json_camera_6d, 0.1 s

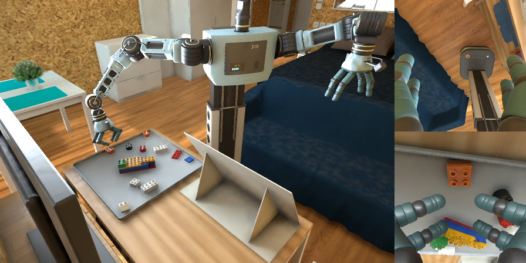R -418 65 1207, 23 90 36, 61 -42 67, 30, tips 19 -23 109, 19 23 109, -19 23 109, -19 -23 109. L 519 -133 854, 2 85 52, -97 14 -19, 112, tips 19 66 131, 19 -66 131, -19 -66 131, -19 66 131. Base. Camera 733, -2 -85 -52
{"right": {"position": [-0.418, 0.065, 1.207], "rotation": [-0.756, -0.061, 0.652, 0.611, -0.423, 0.669], "gripper": 0.030, "thumb": [0.019, -0.023, 0.109], "index": [0.019, 0.023, 0.109], "middle": [-0.019, 0.023, 0.109], "ring": [-0.019, -0.023, 0.109]}, "left": {"position": [0.519, -0.133, 0.854], "rotation": [0.235, 0.504, -0.831, -0.972, 0.138, -0.191], "gripper": 0.112, "thumb": [0.019, 0.066, 0.131], "index": [0.019, -0.066, 0.131], "middle": [-0.019, -0.066, 0.131], "ring": [-0.019, 0.066, 0.131]}, "base": [0.000, 0.000, 0.000]}

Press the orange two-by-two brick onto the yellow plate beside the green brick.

{"right": {"position": [-0.418, 0.088, 1.221], "rotation": [-0.761, -0.052, 0.647, 0.604, -0.420, 0.677], "gripper": 0.029, "thumb": [0.019, -0.023, 0.109], "index": [0.019, 0.023, 0.109], "middle": [-0.019, 0.023, 0.109], "ring": [-0.019, -0.023, 0.108]}, "left": {"position": [0.519, -0.132, 0.853], "rotation": [0.235, 0.503, -0.832, -0.972, 0.137, -0.191], "gripper": 0.112, "thumb": [0.019, 0.066, 0.131], "index": [0.019, -0.066, 0.131], "middle": [-0.019, -0.066, 0.131], "ring": [-0.019, 0.066, 0.131]}, "base": [0.000, 0.000, 0.000]}
